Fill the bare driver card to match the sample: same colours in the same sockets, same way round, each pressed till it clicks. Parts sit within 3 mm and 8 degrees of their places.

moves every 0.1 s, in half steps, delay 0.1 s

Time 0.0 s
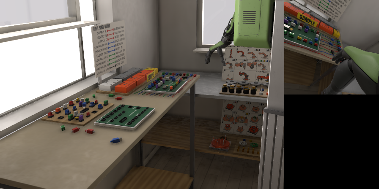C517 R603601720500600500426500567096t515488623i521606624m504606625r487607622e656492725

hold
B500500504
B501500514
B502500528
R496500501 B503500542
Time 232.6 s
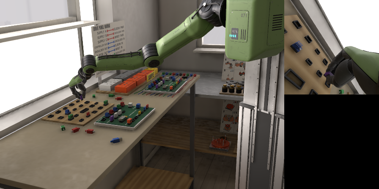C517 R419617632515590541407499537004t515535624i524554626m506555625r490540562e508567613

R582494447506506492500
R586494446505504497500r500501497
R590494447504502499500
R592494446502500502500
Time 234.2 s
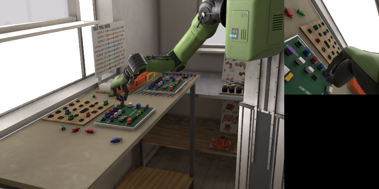C517 R471612601512591539408495539004t515535624i524553626m506555625r490542556e535578630

R500500500500500500500
hold
hold
R498500500
Rt503516494m499491495r500501499
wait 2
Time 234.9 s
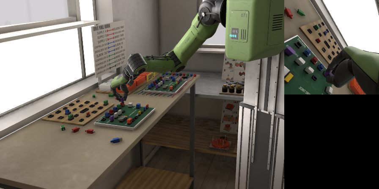C517 R471612601512591539408495539004t515535624i524554626m506555625r490543556e535578630

R500506500
R500518500e500518500
R502534500e500536500
R502542498e498546500
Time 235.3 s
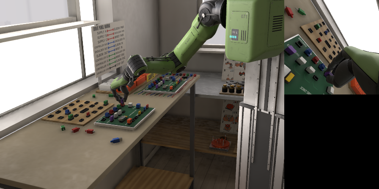C517 R471615602512591539408495539004t516535624i524554626m506554625r490543556e535579630

R500538498e498542500
R500526498e498528500
hold
hold
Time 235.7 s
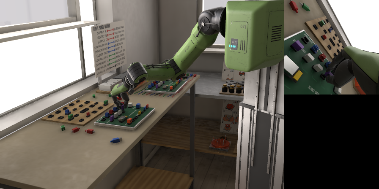C517 R471622601512591539408495539004t516535624i524554626m506554625r490543556e535587630

R500500500
hold
hold
R502504502498502502500
R503506503497504505500t502516495i497490496m500492496
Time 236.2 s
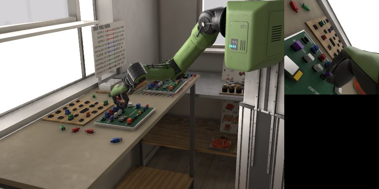C517 R471621601512591539408495539004t516535624i524554626m506554625r490543556e535587630

R503508503497504505500
R500508502
R500508500
hold
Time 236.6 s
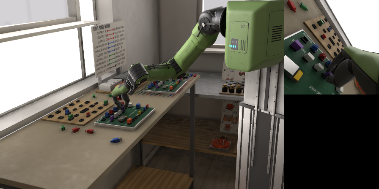C517 R471623602510592537409494542004t515535624i523553626m506554625r490543556e536587631

hold
hold
R499510504500500500500t504520492i498488495m499491495
R499516504t504521492m499490495
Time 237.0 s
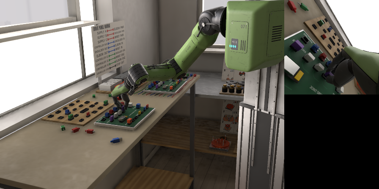C517 R471623602510592537409494541004t515535624i523553626m506554625r490543556e536587631

R501520504500500498500i497488495
R501522504498500498500
R499518504
hold
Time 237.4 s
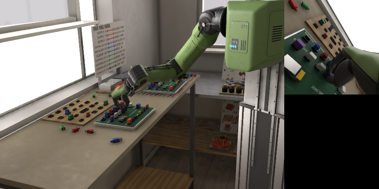C517 R471625602511593536409494541003t514535624i524553626m506554625r490543556e537587631

Rt503521492
hold
Rt503516494i498491496m500493496
R499508504t501505499i499497499m500497499
R498504502t500499500i500501500m500501500
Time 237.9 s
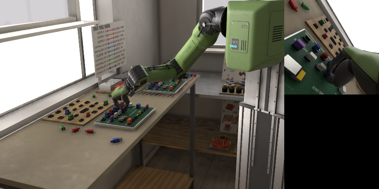C517 R471625602510593536409494541003t514535623i524553625m506555625r490543556e537587631

R498504502t500498500i500502500m500502500
Rt500498500i500504500m500503500
Rt501499500i500503500
R502498502500500500500
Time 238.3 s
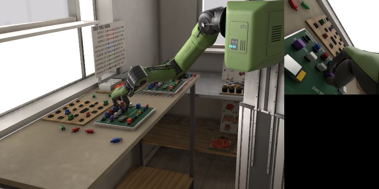C517 R471625602511593536409495542009t513532624i524556626m506557625r490543556e537587631

hold
R500498500
R498490500t500501500i500504500m500502500r500498504e500492500
R500476500t501502500r500499505e500476500
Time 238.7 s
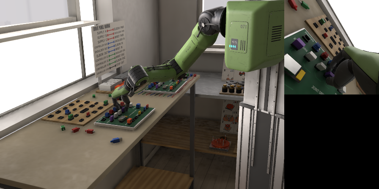C517 R471625602511593536409494542011t514532624i524557626m506558625r490543556e537587631

R500460500r500499505e500460500
R500448500r500499504e498452500
R500438500r500499503e496450501
R500444500r500499503e498452500
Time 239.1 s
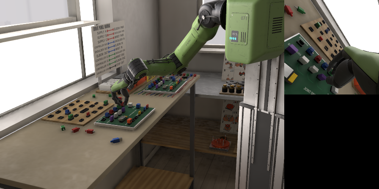C517 R471616602511593536409494542012t515533624i524561626m506560625r490541562e536580631

R500450502r500499503e500452500
R500454502e500454500
R500456502e502454502
R500468500e504460501
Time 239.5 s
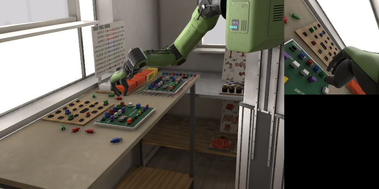C517 R471605602511593536409494542011t515534624i524561626m506560625r490540565e536570631

hold
hold
Rr500500501
R500498500
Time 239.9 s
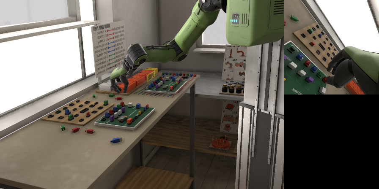C517 R471603602511593536409495542011t515534624i524561626m506560625r490540565e537565631

hold
R500498498t500495501i500504500m500505501
R489502496t500492501i500508500m500508501
R474506496496500501500m500507500
R457512491494502501500t500496500i500504500
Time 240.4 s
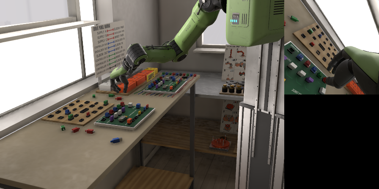C517 R470603602511593536409495541020t515530625i524565626m506564626r490540566e536565630

R442514488492502502500
R423520487490502502500
R410522483488500503500
R401524481486500501500
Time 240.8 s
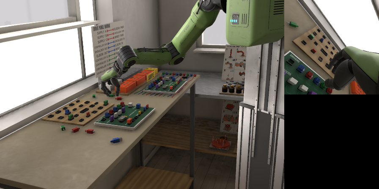C517 R458606600511595531410496543027t515526625i524568626m506568625r490540566e531567623

R398524482486500501500
R398526482484500504500
R402524483485498505500
R406522484485498507500
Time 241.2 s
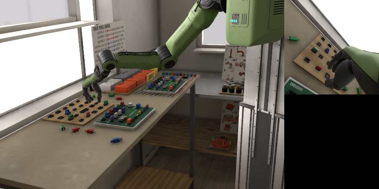C517 R438611595511597521410500544027t515526625i524568626m506568625r490540566e521568609

R413522485484496510500
R423522487486496511500
R436522490489496513500
R456524494490496510500
